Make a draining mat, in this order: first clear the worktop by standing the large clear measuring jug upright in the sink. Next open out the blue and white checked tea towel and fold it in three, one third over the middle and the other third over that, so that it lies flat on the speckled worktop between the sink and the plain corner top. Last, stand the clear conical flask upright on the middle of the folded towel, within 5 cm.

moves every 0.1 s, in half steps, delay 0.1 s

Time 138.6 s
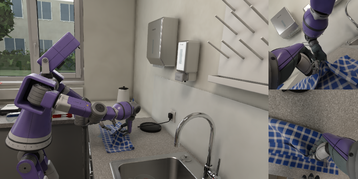C511 R477639561416554505554584496000t512539625i522549625m503552626r487547622e449585507 L464626557565573519430568479026t515474624i521432625m504433625r487432621e400604616

R500492500500498494500 L473480594492500534500e450444589
R498484502499498486500 L482482593492500534500e446438582
R494472502500498476500e511506453 L494486594490500533500e445434574
R490462503500496470500e516496445 L502488592490500531500e445434564
R488462501498494468500e518486449 L504490592492498532500e446436554
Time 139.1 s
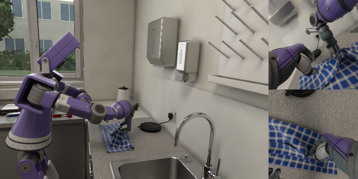C511 R476636561422563504563578497000t512539625i522549625m503552626r487547622e450586502 L458622581541591512413542474026t515474624i521432625m504433625r487432621e387590639

R488464503498494468500e513484459 L504490588492498530500e451442543
R486468503500494466500e509488463 L502494582492500528500e454450533
R482474501500492466500 L497502570492500524500e460462523
R478476496500492466500 L496504562495500520500
R476480496502492466500 L496508556495500518500
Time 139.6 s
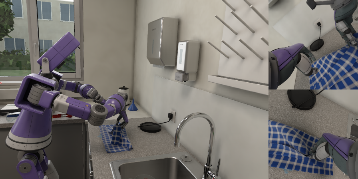C511 R474628561445583500583555501000t512539625i522549625m503552626r487547622e453584491 L457620602517598505406518472026t515474624i521432625m504433625r487432621e374576649

R474484496502492466500 L496508556495500518500
R476484498502494470500 L495506550495500516500
R482488499500496476500 L495506540495500514500
R488492499499496484500 L498504526
hold
